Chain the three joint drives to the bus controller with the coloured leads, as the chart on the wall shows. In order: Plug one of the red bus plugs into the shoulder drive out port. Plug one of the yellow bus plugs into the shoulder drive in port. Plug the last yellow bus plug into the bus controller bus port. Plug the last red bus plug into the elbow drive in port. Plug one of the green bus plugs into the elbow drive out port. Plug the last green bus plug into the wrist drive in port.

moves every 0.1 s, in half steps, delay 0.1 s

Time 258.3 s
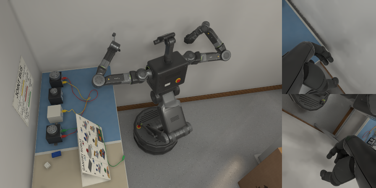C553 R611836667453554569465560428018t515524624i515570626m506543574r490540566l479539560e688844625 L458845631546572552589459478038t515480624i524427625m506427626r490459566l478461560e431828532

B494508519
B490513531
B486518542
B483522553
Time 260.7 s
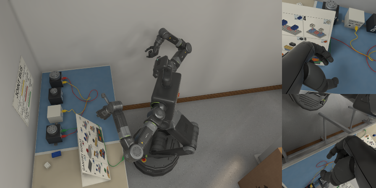C553 R521836615417554512529560425018t515524624i515570626m506543574r490540566l479539560e606844642 L443844478493572569577460550038t515480624i524427625m506427626r490459566l478461560e497828392

B507530559
B508534566
B508536572
B508539577
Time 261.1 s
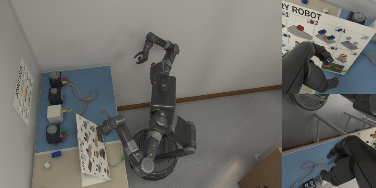C553 R498836594416554497542560432018t515524624i515570626m506543574r490540566l479539560e579844637 L446845446481572567566459563038t515480624i524427625m506427626r490459566l478461560e513828372

B508540579
B508541580
B508541579
B509540578
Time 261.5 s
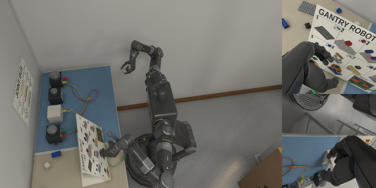C553 R474836562419555478556560443018t515524624i515570626m506543574r490540566l479539560e543844624 L458845406465572561550459576038t515480624i524427625m506427626r490459566l478461560e540828351

B508537572
B508534568
B507530560
B506526551
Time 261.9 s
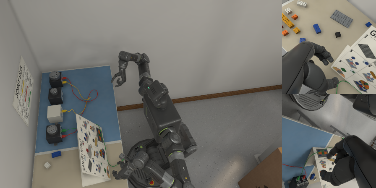C553 R459836530426555461567560456018t515524624i515570626m506543574r490540566l479539560e513844604 L476845373453571552533459585038t515480624i524427625m506427626r490459566l478461560e569828337

L497498503 B505521541
B504515530
B502509518
B501504507
